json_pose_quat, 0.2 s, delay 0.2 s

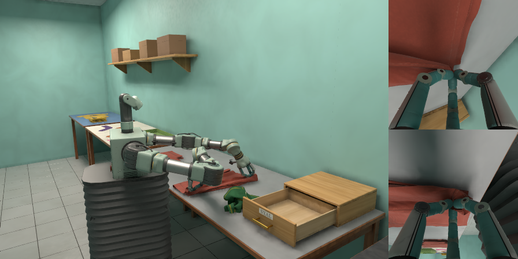R 363 -42 32, -11 32 -94, -96 19 18, 2, tips 0 -10 143, 8 4 143, -8 4 143. L 774 27 42, 55 0 -84, 36 91 23, 0, tips 0 10 143, 7 -4 142, -4 -4 141. Base. Camera -49 -1537 691, 27 94 -20, 96 -28 -3
{"right": {"position": [0.363, -0.042, 0.032], "rotation": [0.055, -0.614, 0.770, 0.163], "gripper": 0.002, "thumb": [0.000, -0.010, 0.143], "index": [0.008, 0.004, 0.143], "middle": [-0.008, 0.004, 0.143]}, "left": {"position": [0.774, 0.027, 0.042], "rotation": [0.278, 0.208, 0.936, 0.062], "gripper": 0.000, "thumb": [0.000, 0.010, 0.143], "index": [0.007, -0.004, 0.142], "middle": [-0.004, -0.004, 0.141]}, "base": [0.000, 0.000, 0.000]}

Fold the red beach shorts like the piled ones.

{"right": {"position": [0.363, -0.040, 0.032], "gripper": 0.028, "thumb": [0.000, 0.015, 0.127], "index": [-0.022, -0.013, 0.115], "middle": [0.023, -0.013, 0.114]}, "left": {"position": [0.774, 0.030, 0.042], "gripper": 0.026, "thumb": [0.000, -0.014, 0.127], "index": [-0.021, 0.013, 0.116], "middle": [0.022, 0.012, 0.117]}, "base": [0.000, 0.000, -0.001]}
